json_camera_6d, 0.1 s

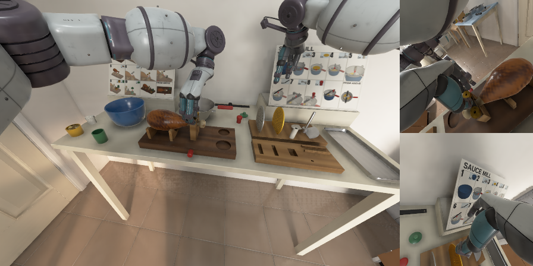R 368 -250 591, 1 81 59, 77 -38 51, 59, tips 21 4 153, 21 112 155, 9 54 93. L -28 -63 505, 0 80 60, 35 -56 75, 24, tips 22 -36 153, 33 -80 154, 9 -81 155. Base. Head 0 36. Camera 393, 0 -80 -59
{"right": {"position": [0.368, -0.250, 0.591], "rotation": [-0.637, -0.449, 0.627, 0.771, -0.382, 0.509], "gripper": 0.059, "thumb": [0.021, 0.004, 0.153], "index": [0.021, 0.112, 0.155], "middle": [0.009, 0.054, 0.093]}, "left": {"position": [-0.028, -0.063, 0.505], "rotation": [-0.937, -0.206, 0.282, 0.349, -0.561, 0.751], "gripper": 0.024, "thumb": [0.022, -0.036, 0.153], "index": [0.033, -0.080, 0.154], "middle": [0.009, -0.081, 0.155]}, "base": [0.000, 0.000, 0.000], "head": [-0.001, 0.637]}

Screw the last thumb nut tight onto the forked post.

{"right": {"position": [0.368, -0.249, 0.592], "rotation": [-0.637, -0.449, 0.627, 0.771, -0.382, 0.510], "gripper": 0.059, "thumb": [0.022, 0.004, 0.153], "index": [0.021, 0.112, 0.155], "middle": [0.009, 0.054, 0.092]}, "left": {"position": [-0.028, -0.063, 0.505], "rotation": [-0.937, -0.206, 0.281, 0.349, -0.561, 0.751], "gripper": 0.034, "thumb": [0.022, -0.030, 0.153], "index": [0.033, -0.085, 0.154], "middle": [0.009, -0.085, 0.155]}, "base": [0.000, 0.000, 0.000], "head": [0.001, 0.637]}
